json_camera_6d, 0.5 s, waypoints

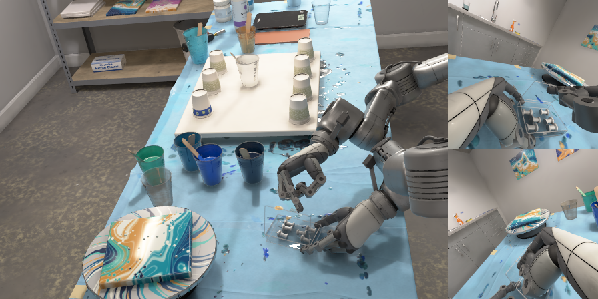R 160 119 1118, 2 91 -40, -99 8 13, 0, tips 23 48 87, 19 52 135, 6 47 81, -11 43 71. L 192 187 1147, -66 32 68, 42 -59 69, 44, tips 12 -10 134, 19 -92 135, 7 -48 68, -12 -47 60. Camera 834, -14 -82 -56
{"right": {"position": [0.160, 0.119, 1.118], "rotation": [-0.153, -0.395, -0.906, -0.988, 0.083, 0.130], "gripper": 0.000, "thumb": [0.023, 0.048, 0.087], "index": [0.019, 0.052, 0.135], "middle": [0.006, 0.047, 0.081], "ring": [-0.011, 0.043, 0.071]}, "left": {"position": [0.192, 0.187, 1.147], "rotation": [-0.618, -0.742, -0.259, 0.420, -0.590, 0.689], "gripper": 0.044, "thumb": [0.012, -0.010, 0.134], "index": [0.019, -0.092, 0.135], "middle": [0.007, -0.048, 0.068], "ring": [-0.012, -0.047, 0.060]}}

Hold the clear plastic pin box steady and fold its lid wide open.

{"right": {"position": [0.125, 0.173, 1.069], "rotation": [-0.148, -0.397, -0.906, -0.989, 0.080, 0.126], "gripper": 0.000, "thumb": [0.023, 0.048, 0.087], "index": [0.019, 0.051, 0.134], "middle": [0.006, 0.047, 0.081], "ring": [-0.011, 0.043, 0.071]}, "left": {"position": [0.193, 0.188, 1.149], "rotation": [-0.620, -0.743, -0.250, 0.422, -0.585, 0.693], "gripper": 0.029, "thumb": [0.013, -0.030, 0.132], "index": [0.018, -0.071, 0.133], "middle": [0.007, -0.048, 0.068], "ring": [-0.011, -0.046, 0.060]}}
